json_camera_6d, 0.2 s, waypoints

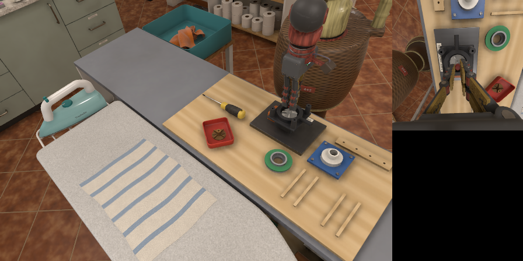R 294 -90 854, 12 65 75, -71 59 -40, 12. Camera 747, -12 -65 -75
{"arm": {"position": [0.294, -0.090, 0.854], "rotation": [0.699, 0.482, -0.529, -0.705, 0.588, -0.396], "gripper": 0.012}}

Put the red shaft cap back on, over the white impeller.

{"arm": {"position": [0.294, -0.087, 0.857], "rotation": [0.699, 0.481, -0.529, -0.705, 0.588, -0.396], "gripper": 0.000}}
